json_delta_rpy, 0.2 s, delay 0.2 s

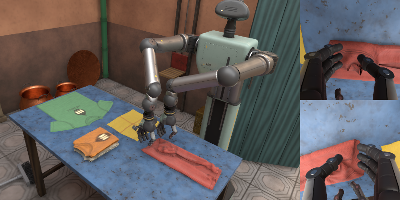R 599 -125 876, 0 1 -100, -21 -98 -1, 31, tips 0 -26 145, 23 24 147, 0 24 146, -23 24 146. L 475 -82 874, -1 0 -100, -8 100 0, 32, tips 0 26 145, 23 -24 146, 0 -24 146, -23 -24 147. Base. Camera 1434 511 1716, -70 -53 -48, -63 77 6

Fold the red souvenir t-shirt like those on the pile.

{"right": {"position": {"x": -0.1, "y": -0.6, "z": -3.2}, "rotation": {"roll": 0.0, "pitch": 0.1, "yaw": 4.8}}, "left": {"position": {"x": 1.2, "y": -9.0, "z": -3.7}, "grip": 0.26}}
